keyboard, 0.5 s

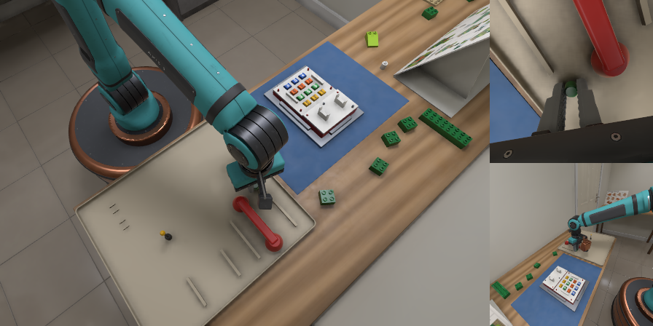R 5 623 233, 0 100 0, -91 0 -41, 15. Camera 646, -3 91 42, 100 3 0

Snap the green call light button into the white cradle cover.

> d31 r67 w37 x15
